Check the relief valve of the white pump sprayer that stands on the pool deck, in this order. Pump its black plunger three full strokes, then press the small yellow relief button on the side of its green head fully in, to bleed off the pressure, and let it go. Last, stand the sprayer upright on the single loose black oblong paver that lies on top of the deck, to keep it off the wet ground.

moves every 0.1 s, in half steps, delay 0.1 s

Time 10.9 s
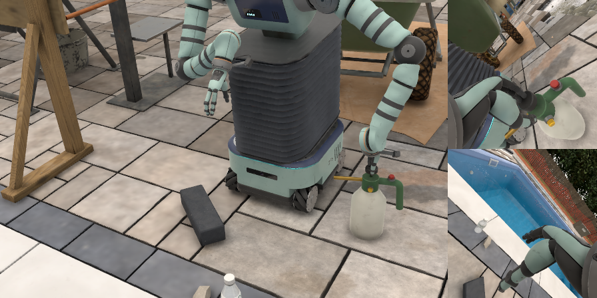C531 R486675613500600500447500415081t513490603i518589604m503590605e458669682 L615749616501600502477502403036t512485604i518436605m503436604e631640608

L499536498
L499526498
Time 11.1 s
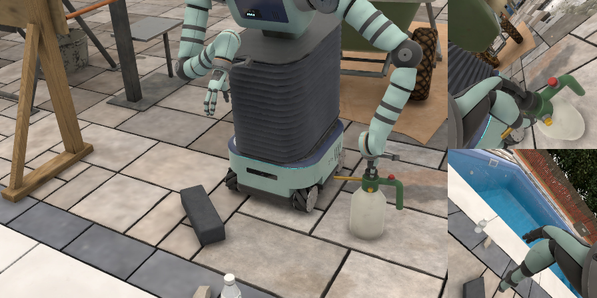C531 R486676613500600500447500415081t513490603i518589604m503590605e458669682 L615751616501600502477503403036t512485604i518436605m503436604e630642609

hold
hold
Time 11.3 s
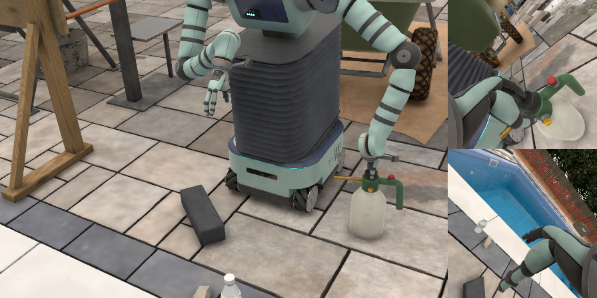C531 R486676613500600500447500415081t513490603i518589604m503590605e458669682 L615752616501600502477503403036t512485604i518437605m504437605e630643609

L499500498
L499480498m500499502
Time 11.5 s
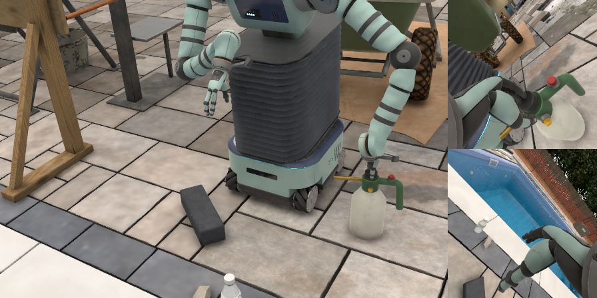C531 R486676613500600500447500415081t513490603i518589604m503590605e458669682 L615751616501600502477502403036t512485604i518436605m504437605e631642608

L499452498
L500430500
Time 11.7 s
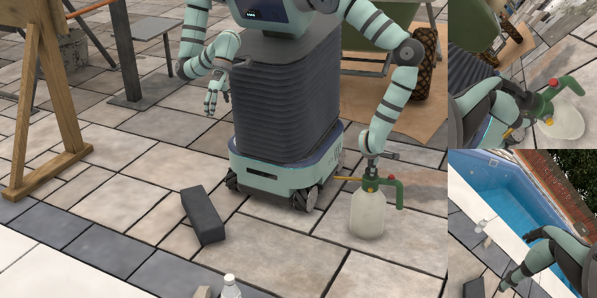C531 R487676612500600500447500415081t513490603i518589604m503590605e458669682 L615746616501600501477502403037t512485604i518436606m504436606e633637607

L500436500
L500454500
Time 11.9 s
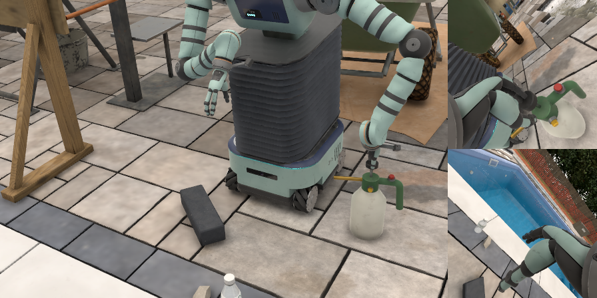C531 R487675612500600500447500415081t513490603i518589604m503590605e458669682 L615739615500600500477500403036t512485604i518437606m504436606e636630606

L500484500
L499512503m500501499
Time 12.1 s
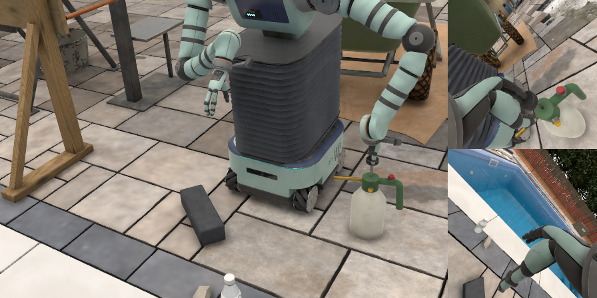C531 R487675612500600500447500415081t513490603i518589604m503590605e458669682 L615737615500600500477500403036t512485604i518437606m504436606e637629606

L499534503i500499500
L500548500
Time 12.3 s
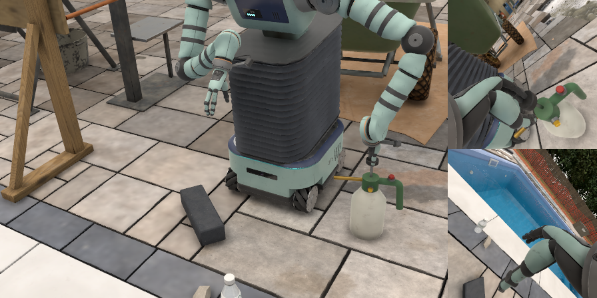C531 R486675612500600500447500415081t513490603i518589604m503590605e458669682 L615740616500600501477501403035t512485604i518438605m504437605e636631606

L500558500i500499500
L499560498
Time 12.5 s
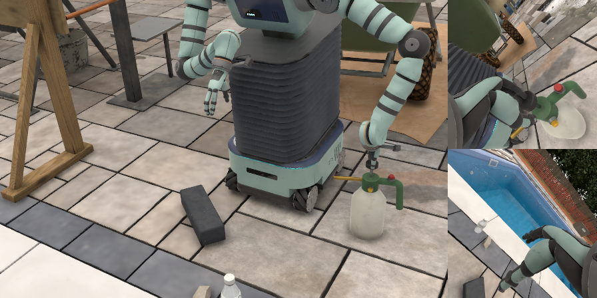C531 R486675613500600500447500415081t513490603i518589604m503590605e458669682 L615744616501600502477502403035t512485604i518438605m504437605e633636607

L499552498i500498500
L499544498m500499501
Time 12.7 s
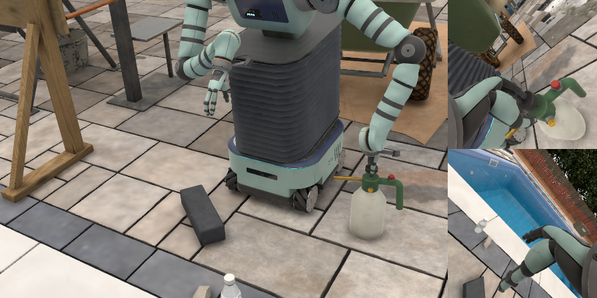C531 R486676613500600500447500415081t513490603i518589604m503590605e458669682 L615748616501600502477502403035t512485604i518438604m504437604e632640608

L499538498i500497501m500498501
L499534498
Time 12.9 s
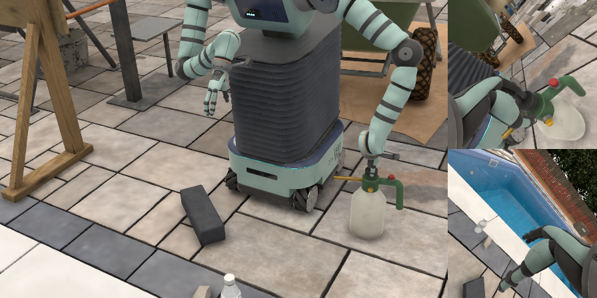C531 R486676613500600500447500415081t513490603i518589604m503590605e458669682 L615751616501600502477503403035t512485604i518438604m504437604e630642608

L499528498i500497502m499498502
L499524498i501496502
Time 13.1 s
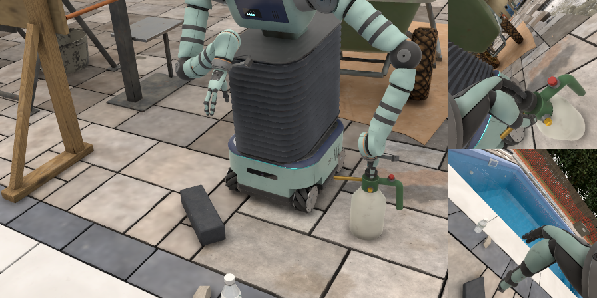C531 R486676613500600500447500415081t513490603i518589604m503590605e458669682 L615751616502600503477503403035t512485604i517438604m504437604e630642609

Li501496503m499497503
hold
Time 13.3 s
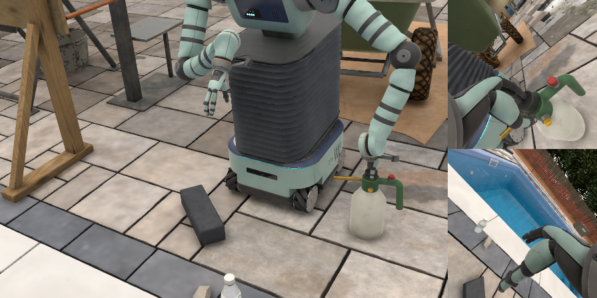C531 R486676613500600500447500415081t513490603i518589604m503590605e458669682 L615751616502600503477503403035t512485604i517438604m503437604e630643609

L499518498
L499506498i501495502
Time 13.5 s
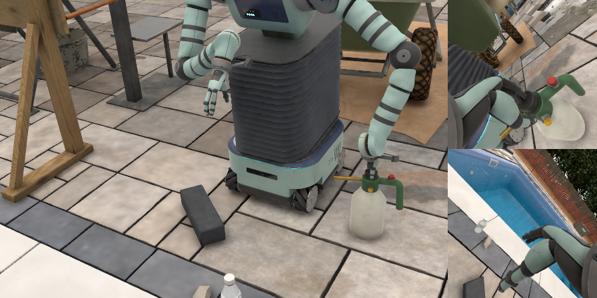C531 R486676613500600500447500415081t513490603i518589604m503590605e458669682 L615751616502600503477503403035t512485604i518438605m503437605e630642608

L499486498m500497502
L500454500i501495501m500497502
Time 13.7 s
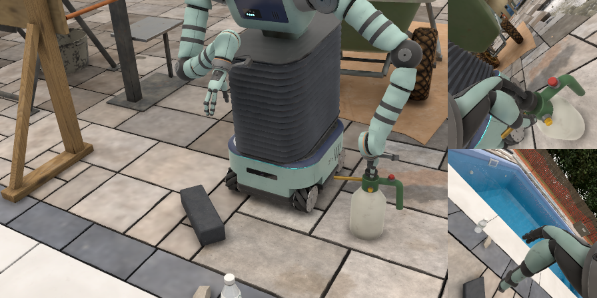C531 R486676612500600500447500415081t513490603i518589604m503590605e458669682 L615749615501600502477502403036t512485604i518437606m503436606e631640608

L499426503t500501500i500493500m500496501
L486426504493500492500t500507500i500487499m500490500
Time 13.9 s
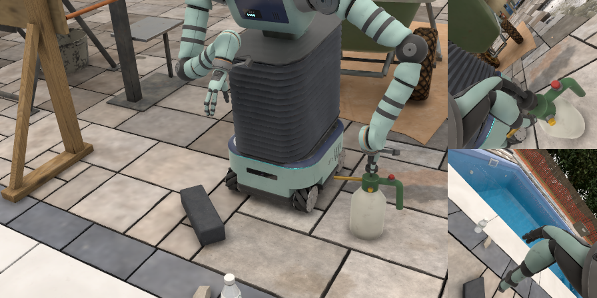C531 R487676612500600500447500415081t513490603i518589604m503590605e459669682 L615741615501600501477501403038t512485604i518434607m503435606e635633606

L470446508492500482500t500513500i500485498m500482499e504478486
L457474509489498474500t500517501i500487499m501477498
